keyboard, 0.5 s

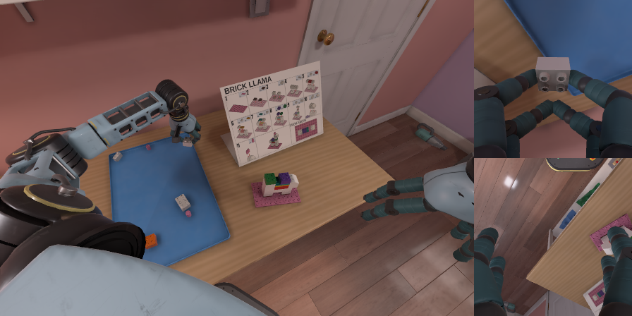R 288 324 118, 0 100 0, -88 0 48, 112, tips 19 -66 131, 19 66 131, -19 66 131, -19 -66 131. L -181 544 530, -1 97 24, -99 -4 12, 25, tips 19 20 130, 19 -21 130, -19 -5 126, -19 5 126. Base. Camera 644, 0 79 62, 100 0 0

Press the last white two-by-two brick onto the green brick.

L> d135 r33 s81 k1 e34 l3 x15
